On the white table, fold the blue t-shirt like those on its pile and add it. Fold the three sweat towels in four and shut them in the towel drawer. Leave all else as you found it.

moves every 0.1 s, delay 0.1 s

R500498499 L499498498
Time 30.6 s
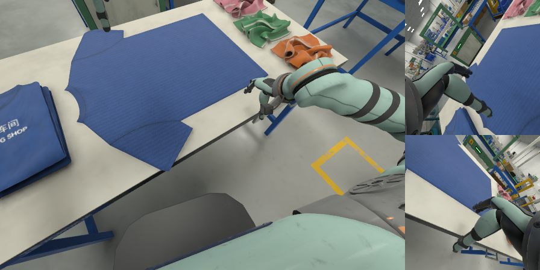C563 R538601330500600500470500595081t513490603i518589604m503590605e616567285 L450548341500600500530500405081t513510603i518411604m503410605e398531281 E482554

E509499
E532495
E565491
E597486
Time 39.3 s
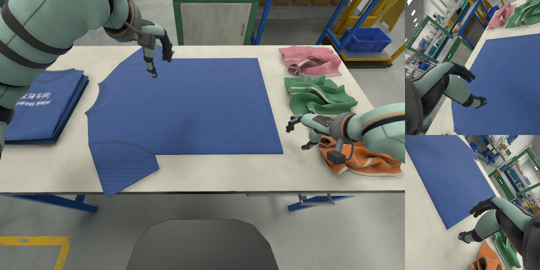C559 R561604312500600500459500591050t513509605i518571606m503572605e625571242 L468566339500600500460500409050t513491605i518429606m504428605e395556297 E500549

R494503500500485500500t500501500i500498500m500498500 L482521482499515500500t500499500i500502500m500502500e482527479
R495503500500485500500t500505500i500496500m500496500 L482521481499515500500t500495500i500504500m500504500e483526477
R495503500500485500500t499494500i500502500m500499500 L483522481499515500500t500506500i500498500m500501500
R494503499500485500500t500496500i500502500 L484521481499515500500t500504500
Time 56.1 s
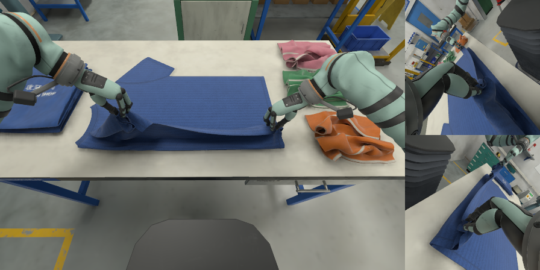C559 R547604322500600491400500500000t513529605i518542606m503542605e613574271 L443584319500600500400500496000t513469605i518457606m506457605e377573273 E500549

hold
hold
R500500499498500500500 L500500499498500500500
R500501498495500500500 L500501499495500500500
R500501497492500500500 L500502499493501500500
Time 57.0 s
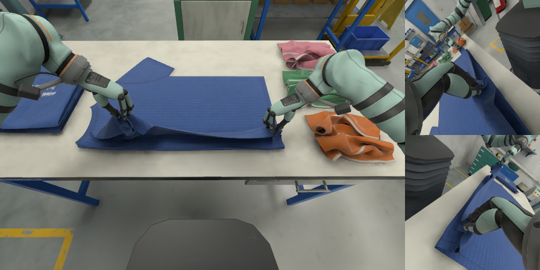C559 R547606321500597475400500500000t513529605i518542606m503542605e611573275 L443586318500599486400500497000t513469605i518457606m506457605e377572275 E500549

R500504496486500500500 L500505499488501500500
R500504496486500500500 L499505499488500500500
R500505496486500500500 L500506498488500500500
R500505496487499500500 L500506498488501500500
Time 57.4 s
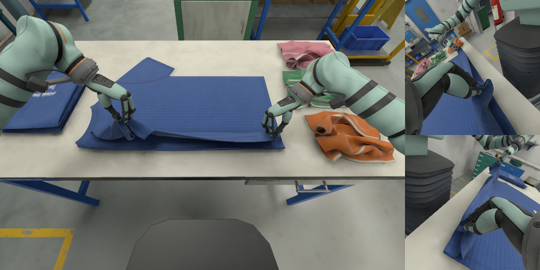C559 R547609318500589454400500500000t513529605i518542606m503542605e608573279 L443589317500594467400500498000t513469605i518457606m506457605e379570278 E500549

R500504495487499499500 L500506499489501499500
R500504495488500499500 L500505499490501499500
R500504496489500500500 L500504498490500500500
R500502497491500500500e489511505 L499503498493500500500
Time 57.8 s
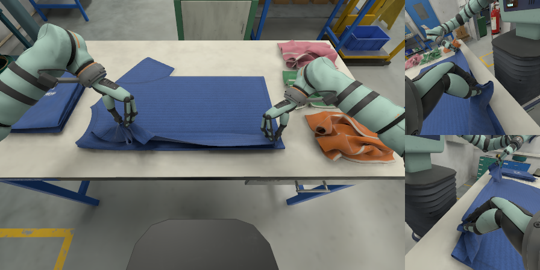C559 R547611316501578437400500499000t513529605i518542606m503542605e605573282 L443592317501587450400500499000t513469605i518457606m506457605e381570280 E500549

R500501497494500500500e489518501 L500502499495500500500
L500501499
hold
hold
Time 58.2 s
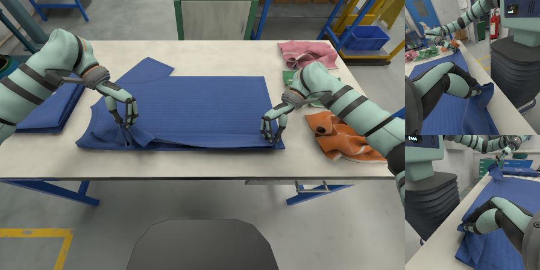C559 R547612315500571430400500499000t513529605i518542606m503542605e602577283 L442594316501582443400500499000t513469605i518457606m506457605e382570281 E500549

R500499499
hold
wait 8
R500499496 L500499494
R500499492 L500500488
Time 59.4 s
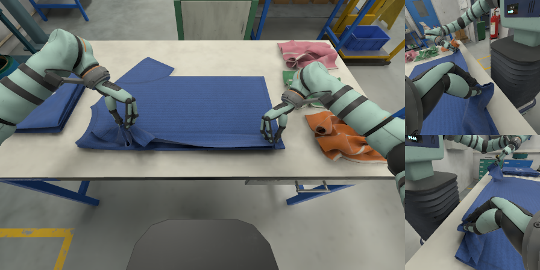C559 R547612315501571430400500499000t513529605i518542606m503542605e602577283 L442594316501582443400500499000t513469605i518457606m506457605e382570281 E500549

R500499487 L499501481
R500500484 L499503476e492508486
R500500482499500500500 L500503473
R500500481 L500504471499499500500
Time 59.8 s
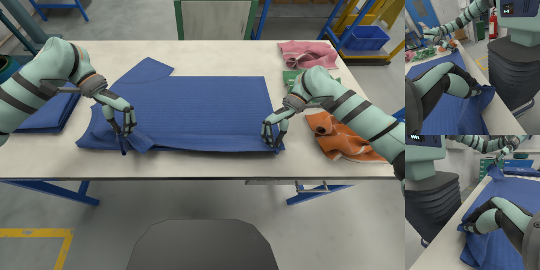C559 R547612311501571430400500499000t513529605i518542606m503542605e604578279 L442595309501583444400500499000t513469605i518457606m506457605e378572276 E500549

R500501480 L499504470
R500501480 L499504470
R501500480e506506487 L500504469500499500500
R501500480 L500504469
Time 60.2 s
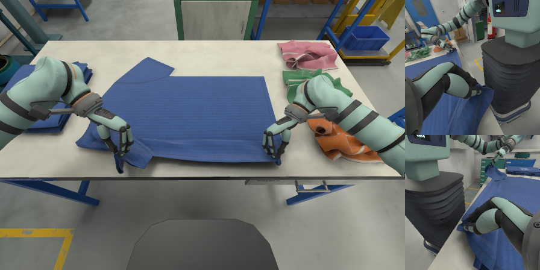C559 R547613302501571429400500499000t513529605i518542606m503542605e609579274 L442597296501582443400500498000t513469605i518457606m506457605e373573267 E500549

R500501480 L499504470e492505479
R500501481 L499504471
R500501482 L500503473499499500500
R500500484 L500503475
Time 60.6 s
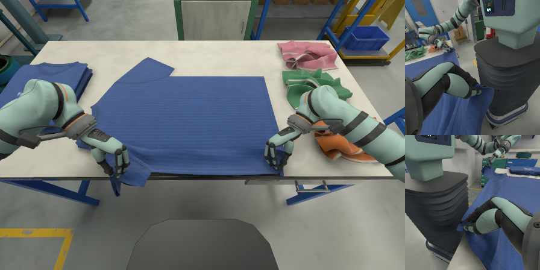C559 R547614294501571429400500499000t513529605i518542606m503542605e612581267 L442600283502583444400500497000t513469605i518457606m506457605e369575257 E500549

R501500487 L499502480
R500499491 L499501486
R500499495 L500500493
R500499498
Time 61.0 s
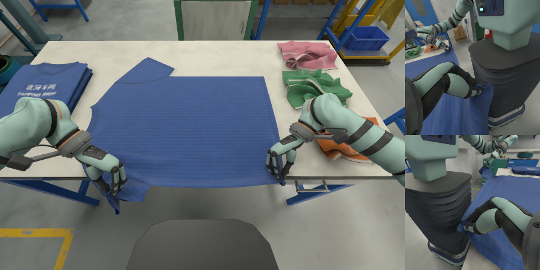C559 R547615289500571429400500499000t513529605i518542606m503542605e614581264 L442601275502582443400500496000t513469605i518457606m506457605e366574250 E500549

hold
hold
hold
hold
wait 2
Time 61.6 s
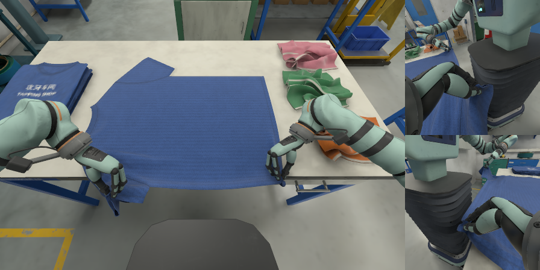C559 R547615288500571429400500499000t513529605i518542606m503542605e614581263 L442601274502582443400500496000t513469605i518457606m506457605e366574250 E500549

hold
R500499501 L500498503
R500499504 L500497509
R500499507 L501496515
R500498509 L501495519500501500500
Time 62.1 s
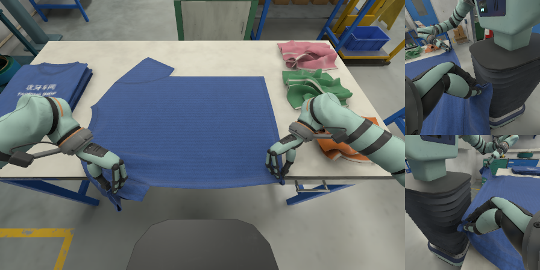C559 R547615290500571429400500499000t513529605i518542606m503542605e614581264 L442601277502582443400500496000t513469605i518457606m506457605e366574252 E500549

R501499511 L500495522
R501499512 L500496524
R500499512 L501496525501501500500e511504521
R500499512 L500497525
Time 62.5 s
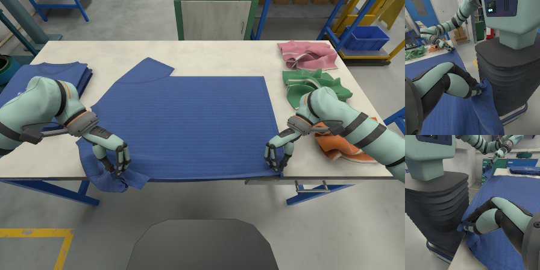C559 R547615295500570429400500499000t513529605i518542606m503542605e612581268 L442599288501582442400500497000t513469605i518457606m506457605e369574260 E500549

R500499511 L500498525500501500500
R500498512 L501498525
R500499512501500500500 L501498525501501500500
R500499512 L500498524
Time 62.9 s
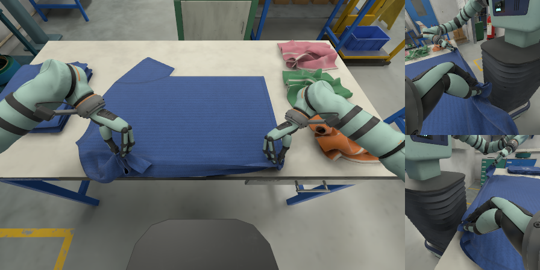C559 R547615301500571429400500499000t513529605i518542606m503542605e609581272 L442599300501582442400500499000t514469605i518457606m506457605e374574269 E500549

R500499512 L500500525502500500500
R500499512 L500501525503500500500
R500499511 L500502525
R500499511 L500504524502500500500
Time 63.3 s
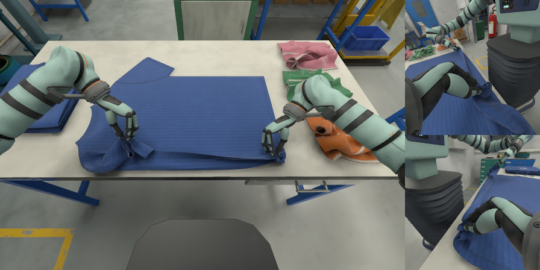C559 R547615307501571429400500499000t513529605i518542606m503542605e606580276 L442599311501583444400501500000t514469605i518457606m506457605e379574276 E500549

R500499512 L500504524503500501500
R500499512 L500505524
R500500512 L500506524502499500500
R500500511 L501506524503500500500e519504515
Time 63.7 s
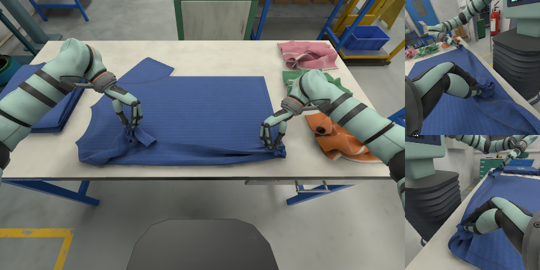C559 R547615312500571429400500499000t513529605i518542606m503542605e603579280 L442602323500584446400500500000t514469605i518457606m506457605e385573283 E500549

R500499511 L501506523503501500500
R500499511 L500507523503501500500
R500500511 L500509523504501501500
R500501510 L500510522504501501500
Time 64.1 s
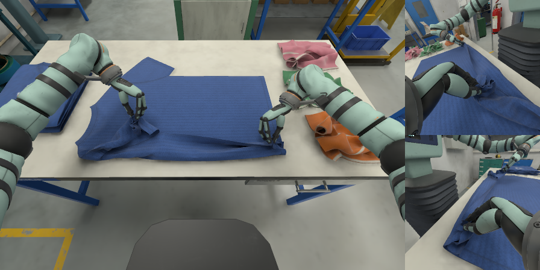C559 R547616318500571429400500499000t513529605i518542606m503542605e599579284 L442606334500586448400501501000t514469605i518457606m506457605e394574290 E500549

R500501509 L500510520504501500500
R500500508 L500509517504501500500
R500500506e489503506 L501506513
R500500504 L501505508
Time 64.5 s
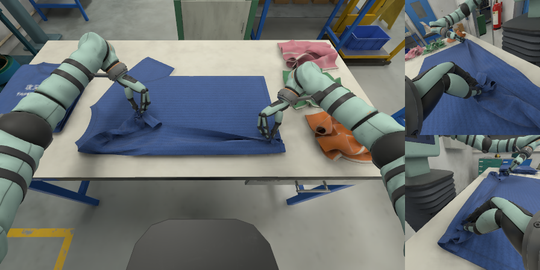C559 R547617322500571429400500499000t513529605i518542606m503542605e596578287 L442611343499588452400501502000t514469605i517457606m506457605e402573295 E500549

L500502503
R499498499
L500498498501501500500
L500498498
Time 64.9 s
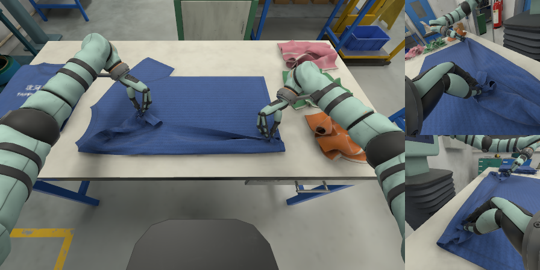C559 R547617323501571430400500499000t513529605i518542606m503542605e594579288 L442612345499588453400500503000t514469605i517457606m506457605e406573297 E500549

L500498499501500500500
hold
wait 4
R500498499 L499498498
hold
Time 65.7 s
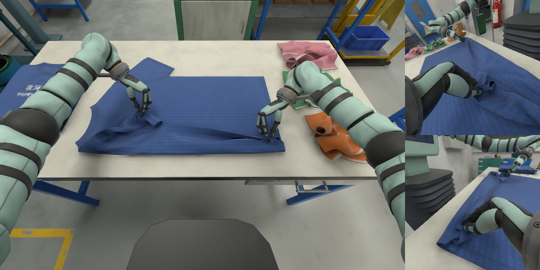C559 R547617323501571430400500499000t513529605i518542606m503542605e594579288 L442612345499589454400500503000t514469605i517457606m506457605e406573297 E500549

L500498498
hold
hold
R500498501 L500499500
R500499503501500500500 L500500503501500500500
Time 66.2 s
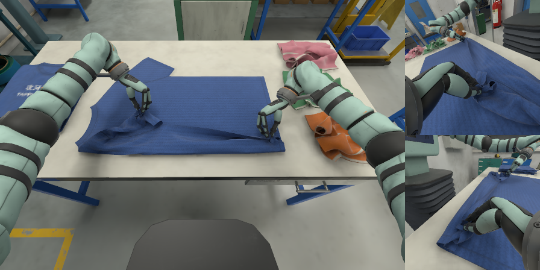C559 R547617323501571430400500499000t513529605i518542606m503542605e594579288 L442612345499589454400500503000t514469605i517457606m506457605e405573297 E500549

R500500505 L500501506503501500500
R500499507502500500500 L500501507504501500500
R500499509503500500500 L500502509504501500500
R500500510503500500500 L500502510504502500500
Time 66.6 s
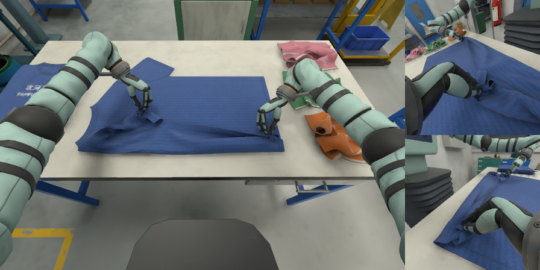C559 R547617327500573431400500499000t513529605i518542606m503542605e592578290 L442614349499590457400501504000t514469605i517457606m506457605e408572299 E500549

R500500511503500500500 L500502510504502500500
R501499511503500500500 L500502509505501500500
R500499509503500499500 L501502508505501500500
R500500507 L500502507504502501500
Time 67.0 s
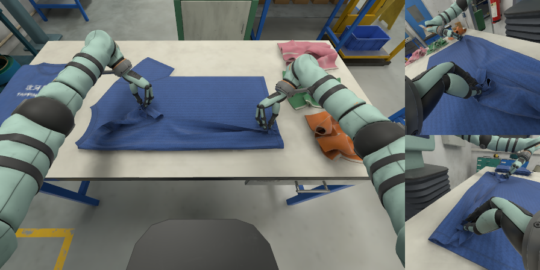C559 R547618332500575434400500499000t513529605i518542606m503542605e588577293 L442616354498593463400501506000t514469605i517457606m506457605e414569302 E500549

R500499506502500500500 L500500505
R500499504 L500499502502500500500
L500498499502500500500
L500498497
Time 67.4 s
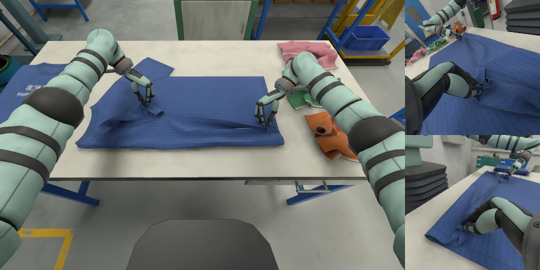C559 R547618335500576435400500499000t513529605i518542606m503542605e585576295 L442617357498594466400500508000t514469605i517457606m506457605e421565305 E500549

hold
hold
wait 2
R500497496 L500494492499500500500
R500495492 L500490486498499500500
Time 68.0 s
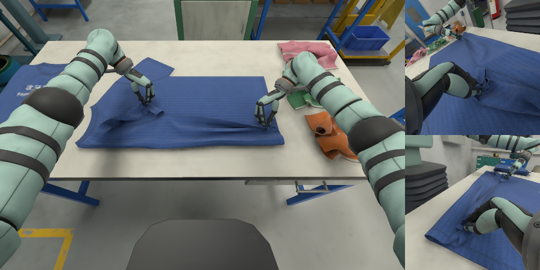C559 R547618335500577436400500499000t513529605i518542606m503542605e585576295 L442617357497594466400500508000t514469605i517457606m506457605e421565305 E500549

R499493488499500500500 L499485480497498500500
R499493485497500500500 L499482475495498500500
R500492483497500500500 L499480471494498500500
R500492482497500500500 L500480469493497499500
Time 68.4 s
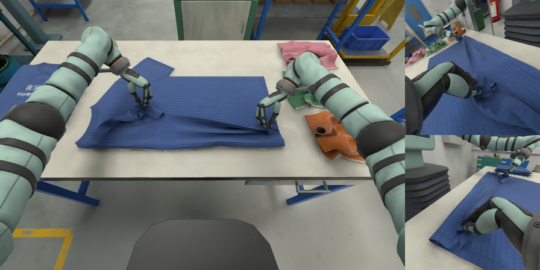C559 R547616331501575434400500499000t513529605i518542606m503542605e590577292 L442611350497592462400499506000t514469605i517457606m506457605e408571299 E500549

R500492481497500500500 L500481468492497499500
R500493481497500500500e509507490 L500482467492497499500
R500494481497500501500e506511489 L499484467492497500500
R500496481497501501500 L499486467493497500500
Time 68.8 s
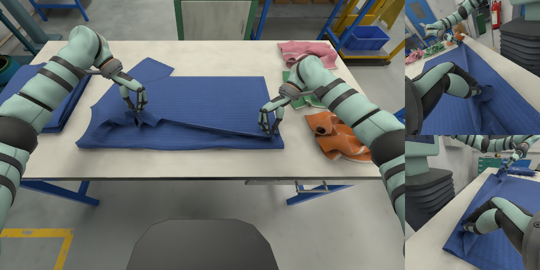C559 R547613323501573432400501499000t513529605i518542606m503542605e596578287 L442603336499588453400500502000t514469605i518457606m506457605e395573291 E500549

R500495481498500500500 L500486466494498499500
R500495480 L500487465
R500495480 L500488464497500499500
R500496481 L500489464497500500500e484502482
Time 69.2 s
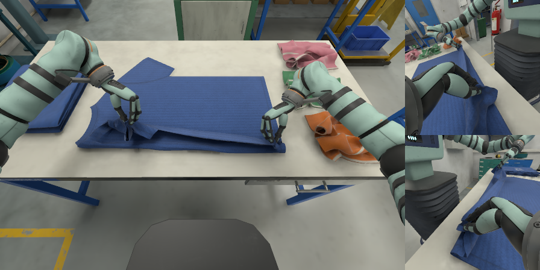C559 R547612315501571430400501499000t513529605i518542606m503542605e601580281 L442598321500585447400500499000t514469605i518457606m506457605e384572283 E500549

R500497480 L499490464497500500500
R500497480 L500492464497500499500
R500497480e507506487 L500495464497500499500
R500499479 L499498464
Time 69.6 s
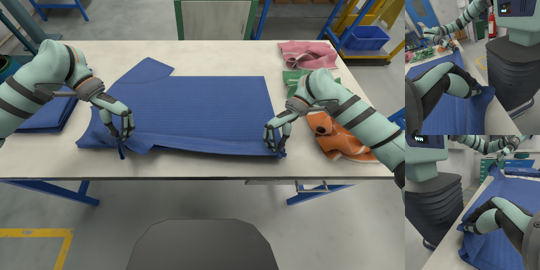C559 R547611306501571430400500499000t513529605i518542606m503542605e606581276 L442594305500583445400500499000t514469605i518457606m506457605e376572274 E500549

R501500479 L500501465499499500500
R501501479 L500504465
R500503479 L499507465499499500500
R500504480 L499509465e492508473
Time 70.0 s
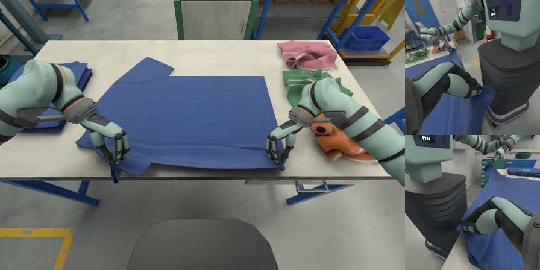C559 R547611297501571430400500499000t513529605i518542606m503542605e610583269 L442595290501583444400500498000t514469605i518457606m506457605e370572263 E500549

R500504481 L500511468499499499500e494509474
R500504482 L500511472e494506477
R500504486 L499509478500499500500e496505482
R500503491 L500507485
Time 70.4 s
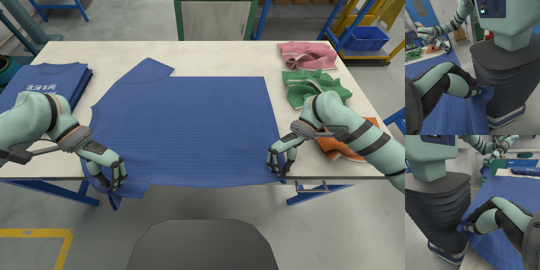C559 R547614289501571430400500499000t513529605i518542606m503542605e612585263 L442600276502582443400500497000t514469605i518457606m506457605e367575251 E500549

R500500495 L500503492
L500500497499500500500
hold
hold
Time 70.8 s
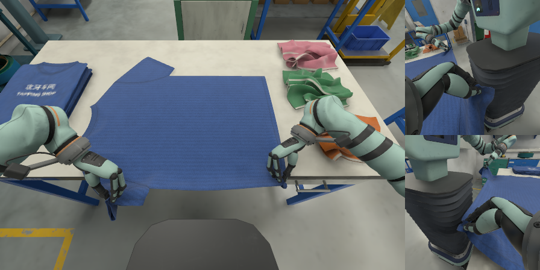C559 R547614287501571430400500499000t513529605i518542606m503542605e613586261 L442602272503582443400500496000t514469605i518457606m506457605e366576247 E500549

hold
hold
hold
L500499500
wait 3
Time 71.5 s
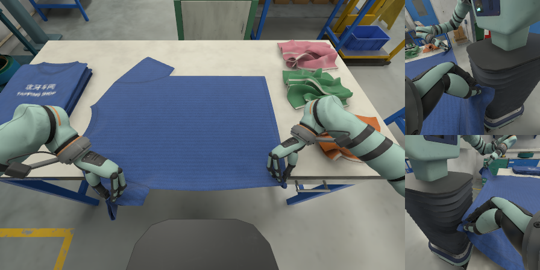C559 R547614287501571429400500499000t513529605i518542606m503542605e613586261 L442602272503582443400500496000t514469605i518457606m506457605e366576247 E500549

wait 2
R500499501 L500497503
R500499503 L500496509
R501499506 L500495514
R500499508 L500494518500501500500
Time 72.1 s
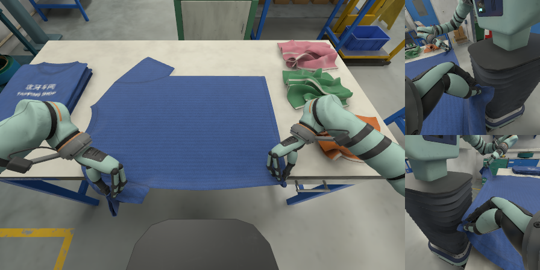C559 R547614288501571429400500499000t513529605i518542606m503542605e613586261 L442601275503582443400500496000t514469605i518457606m506457605e366575249 E500549

R500499510 L501494521499501500500
R500499510500500500500 L501495523
R500498511 L500495524500501500500
R500498511500500500500 L500496524500501500500
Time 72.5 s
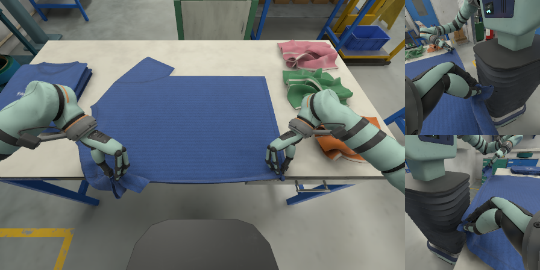C559 R547614293501570429400500499000t513529605i518542606m503542605e611585265 L442599285502581441400500497000t514469605i518457606m506457605e369575258 E500549

R500498510 L501497524
R500499510500500500500 L501497524500501500500
R500499511 L500497524500501500500
R500499511500500500500 L500498524e513502519
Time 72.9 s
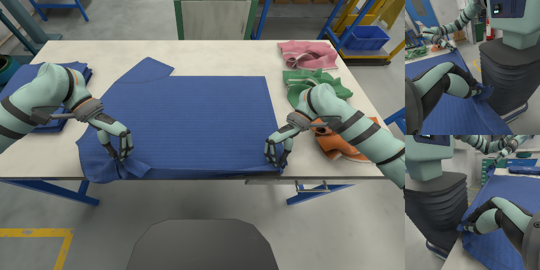C559 R547614298501570429400500499000t513529605i518542606m503542605e609584269 L442598296501580440400500499000t514469605i518457606m506457605e373574267 E500549

R500498511 L501499523500500500500e514503518
R500498511500500500500 L501500523
R500500510 L500501523501500501500
R500500510 L500502523502500501500
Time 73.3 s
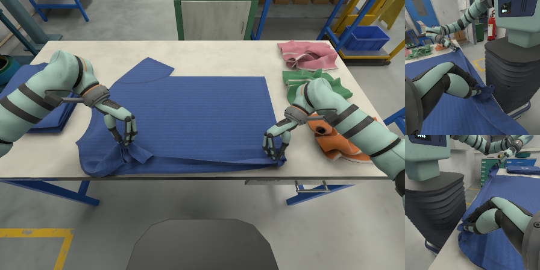C559 R547615303501570428400500499000t513529605i518542606m503542605e606584273 L442599308501580440400500499000t514468605i518457606m506457605e378575275 E500549

R501499511499500500500 L501504524502500500500
R501499511e490501510 L501505524502500500500
R500500511 L500506523502500500500
R500500511 L500506522502500500500
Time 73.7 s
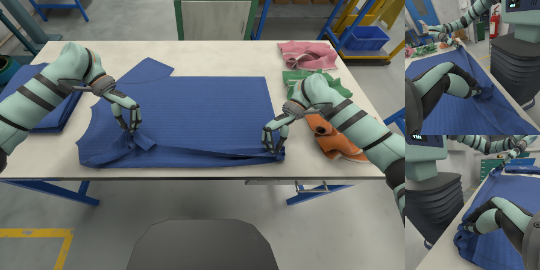C559 R548615309500569427400500499000t513529605i518542606m503542605e603584277 L442602319501581441400500499000t514468605i518457606m506457605e384574282 E500549

R500501510 L501507522502500500500
R500501509 L501507522
R500500509 L500508521503501501500
R500501509 L500509520505502501500
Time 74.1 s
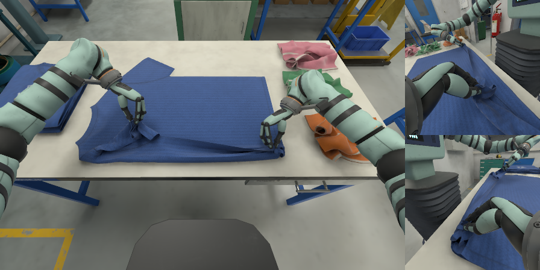C559 R548616313500569427400500499000t513529605i518542606m503542605e600583280 L442605329501582443400501500000t514468605i518457606m506457605e391574288 E500549

R500501509e489502509 L501511520505502500500
R500502509e487505508 L501512520504502500500
R500502508e487506507 L501511518504502500500
R499501506e488505506 L501511515504501500500
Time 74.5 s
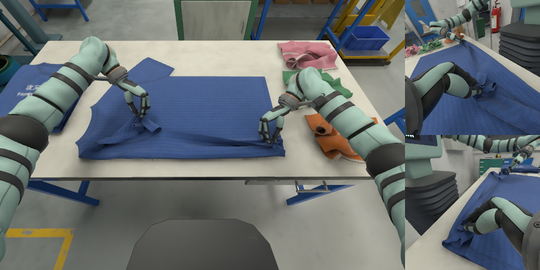C559 R548617318500569427400500499000t513529605i518542606m503542605e596584283 L443611339499585447400501503000t514468605i518457606m506457605e400574294 E500549

R499501504 L501508511503501500500
R500500503 L500505507
hold
L500500500
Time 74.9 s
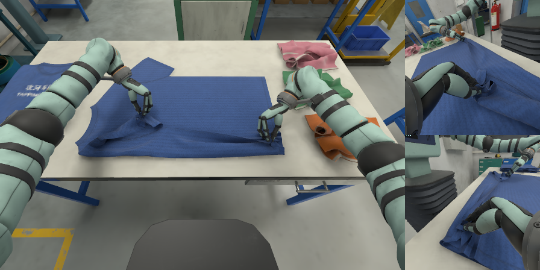C559 R548618320500569427400500499000t513529605i518542606m503542605e593585285 L443615344498586449400501504000t514468605i518457606m506457605e407573298 E500549

L500499499501500501500
hold
L500498498501500500500
hold
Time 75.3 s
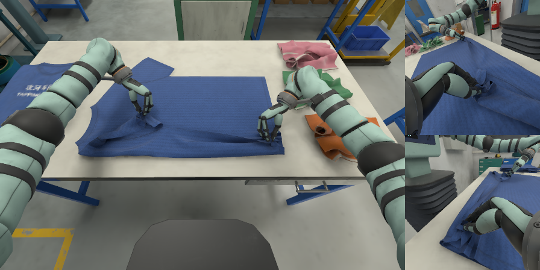C559 R548618320501569427400500499000t513529605i518542606m503542605e593585285 L443615344498587450400500504000t514468605i518457606m506457605e408573298 E500549

hold
hold
R500499499499500500500
hold
L500498498
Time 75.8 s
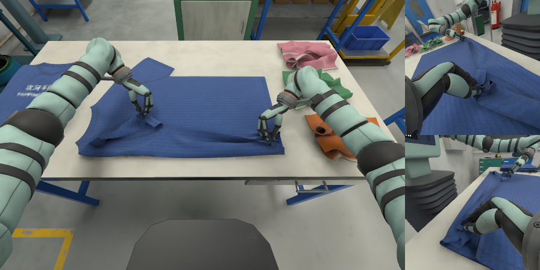C559 R548618320501568427400500499000t513529605i518542606m503542605e593585285 L443615344498587451400500504000t514468605i518457606m506457605e407574298 E500549

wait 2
R500498499501500500500t504532484i498480490m501491495 L499498499t503468484i498520490m498509495
R501498500t502522491i499490495m501499498 L499498500t502479490i499511495m498503497
R501498501501500500500t501500498i500508500m501511500 L499498500501500500500t500501498i500492500m497489500
R501498501t500485500i500521500m501521501 L499498501t499517500i500480500m498483500
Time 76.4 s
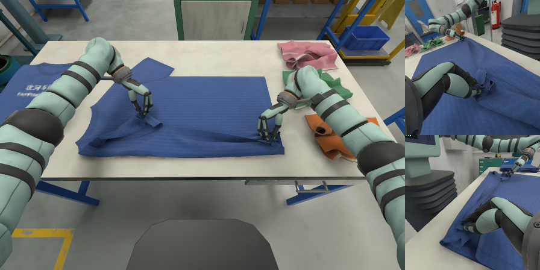C559 R548618321501569427400500499000t513529605i518542606m503542605e593585285 L443615344498587450400500504000t514468605i518457606m506457605e408573298 E500549

R501498501501500500500t500481500i500521500m500518500 L499498501501500500500t499520500m498480500
R501498501i500519499m500515500 L499498500t499519500i500482499
R501498501501500500500t500492500i500508500 L499498500501500500500t500508499i500492499m500492500
R501498501t500498500i500502500 L499498501t500502500m500497500
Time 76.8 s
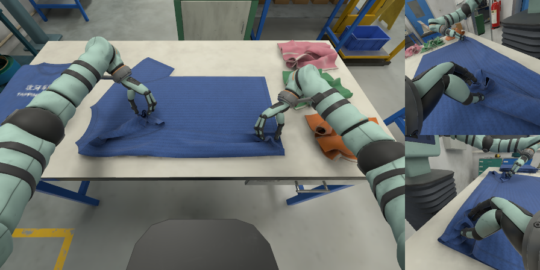C559 R548618322500569428400500499035t513515605i518563606m504562605e592584286 L442615345498587452400500504035t513485605i518438606m503437605e408573298 E500549

R501497501501500500500m500501500 L499498501502500500500
R501498501
R501498500501500500500
Li500501500
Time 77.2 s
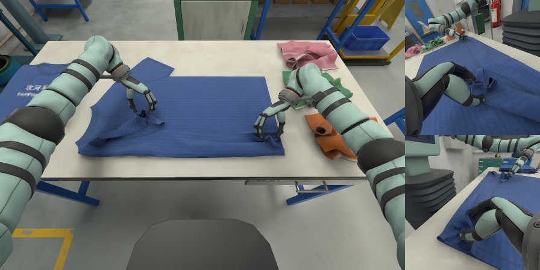C559 R549618323500570429400500499041t513513605i518566606m504566605e592584286 L442615346498588453400500504040t513487605i518434605m503435605e408573298 E500549

hold
hold
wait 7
R500496502503500500500 L499496502502500500500
R500492507505500500500 L497492505505499500500
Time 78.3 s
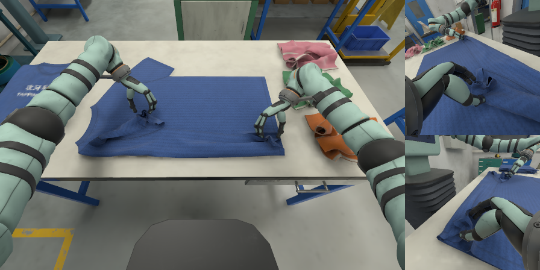C559 R549618323500571429400500499040t513513605i518565606m504566605e592584286 L442615346498588453400500504040t513487605i518435605m503435605e408573298 E500549

R501489511507500500500 L496489508508497499500
R501487513510500500500 L495487510510497499500
R501485514512501499500 L496486509511497500500
R502484514513501499500 L496486508511496501500
